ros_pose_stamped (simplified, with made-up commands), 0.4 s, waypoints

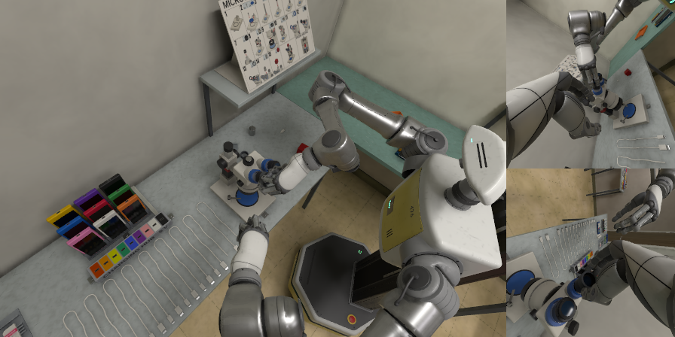R 554 75 326, 68 -25 -69, 20 97 -16, 33, tips 15 26 134, 26 75 135, 6 75 135, -11 43 70. L 548 279 339, 37 -40 -84, 6 91 -41, 48, tips 13 -19 134, 25 -83 135, 7 -83 135, -11 -44 71. Base. Camera 501 492 995, 13 -54 -83, -94 -34 7
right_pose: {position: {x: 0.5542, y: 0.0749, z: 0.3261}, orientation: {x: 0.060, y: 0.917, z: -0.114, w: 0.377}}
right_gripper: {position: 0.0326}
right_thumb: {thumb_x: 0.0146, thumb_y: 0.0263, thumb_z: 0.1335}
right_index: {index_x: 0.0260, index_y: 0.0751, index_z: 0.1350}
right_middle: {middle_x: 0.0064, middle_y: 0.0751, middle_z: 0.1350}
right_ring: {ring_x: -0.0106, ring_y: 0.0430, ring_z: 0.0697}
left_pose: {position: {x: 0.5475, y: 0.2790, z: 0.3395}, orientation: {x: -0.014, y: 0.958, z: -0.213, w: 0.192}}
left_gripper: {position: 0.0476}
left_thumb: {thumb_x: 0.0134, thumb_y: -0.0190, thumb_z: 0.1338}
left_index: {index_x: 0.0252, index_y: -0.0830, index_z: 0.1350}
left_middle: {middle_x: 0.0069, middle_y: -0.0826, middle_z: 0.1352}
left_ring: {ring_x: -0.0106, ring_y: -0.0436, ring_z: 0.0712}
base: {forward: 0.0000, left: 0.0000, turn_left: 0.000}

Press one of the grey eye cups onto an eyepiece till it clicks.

right_pose: {position: {x: 0.5570, y: 0.0735, z: 0.3234}, orientation: {x: 0.057, y: 0.921, z: -0.107, w: 0.371}}
right_gripper: {position: 0.0153}
right_thumb: {thumb_x: 0.0164, thumb_y: 0.0483, thumb_z: 0.1275}
right_index: {index_x: 0.0243, index_y: 0.0639, index_z: 0.1321}
right_middle: {middle_x: 0.0066, middle_y: 0.0639, middle_z: 0.1311}
right_ring: {ring_x: -0.0106, ring_y: 0.0438, ring_z: 0.0647}
left_pose: {position: {x: 0.5475, y: 0.2789, z: 0.3392}, orientation: {x: -0.013, y: 0.958, z: -0.212, w: 0.192}}
left_gripper: {position: 0.0474}
left_thumb: {thumb_x: 0.0131, thumb_y: -0.0183, thumb_z: 0.1338}
left_middle: {middle_x: 0.0069, middle_y: -0.0818, middle_z: 0.1351}
left_ring: {ring_x: -0.0105, ring_y: -0.0436, ring_z: 0.0713}
base: {forward: 0.0001, left: 0.0001, turn_left: 0.000}
